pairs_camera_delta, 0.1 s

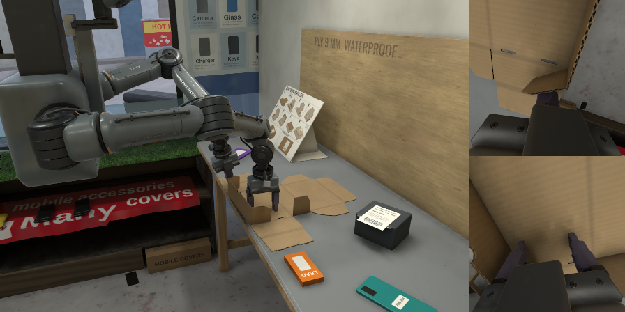R 97 179 1211, 3 93 38, 97 -12 22, 75. L -12 103 1371, 23 87 43, -91 35 -21, 0. Base. Camera 637, -3 -93 -37

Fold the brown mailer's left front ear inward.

R: position x=+0 y=+11 z=+4 rotation rx=+0.2 ry=-0.1 rz=-0.1 grip=+1 | L: position x=+27 y=+13 z=-12 rotation rx=-2.9 ry=-2.6 rz=+7.0 grip=+1 | base forward=+0 left=+0 turn_left=+0.0
